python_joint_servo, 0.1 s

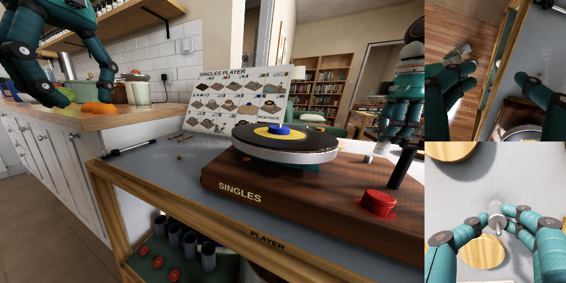R joints 86 83 -61 76 -85 87 43, 551 -461 71, 0 2 -100, -87 49 1, 13, tips 0 -15 145, 12 16 146, -12 15 146. L joints 107 77 -63 122 -74 95 55, 416 196 176, 0 0 -100, 96 -28 0, 50, tips 0 34 145, 12 -33 147, -12 -32 147. Torso joints 407. Base. Head 0 19. Camera 192 0 177, 95 0 -32, 0 -100 0
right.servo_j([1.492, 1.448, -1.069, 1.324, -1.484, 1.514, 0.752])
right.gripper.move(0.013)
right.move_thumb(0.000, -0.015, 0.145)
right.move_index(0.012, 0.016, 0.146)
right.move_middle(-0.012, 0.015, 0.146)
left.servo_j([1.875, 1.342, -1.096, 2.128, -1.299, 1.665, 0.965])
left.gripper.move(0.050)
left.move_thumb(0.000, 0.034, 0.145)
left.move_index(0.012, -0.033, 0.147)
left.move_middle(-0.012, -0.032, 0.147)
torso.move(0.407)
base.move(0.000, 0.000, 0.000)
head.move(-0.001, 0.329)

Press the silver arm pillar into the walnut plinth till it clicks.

right.servo_j([1.502, 1.497, -1.050, 1.486, -1.467, 1.534, 0.876])
right.gripper.move(0.000)
right.move_thumb(0.000, 0.007, 0.134)
right.move_index(0.012, -0.003, 0.138)
right.move_middle(-0.012, -0.003, 0.139)
left.move_thumb(0.000, 0.035, 0.145)
left.move_index(0.012, -0.033, 0.146)
left.move_middle(-0.012, -0.032, 0.146)
